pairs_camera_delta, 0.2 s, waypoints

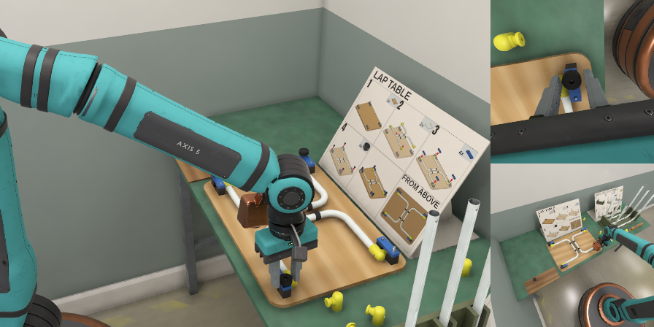R 79 224 1110, 2 84 54, -91 24 -35, 33. Camera 1546, -1 -84 -54

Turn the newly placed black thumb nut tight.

position x=+0 y=+0 z=+0 rotation rx=-0.3 ry=-21.5 rz=-13.7
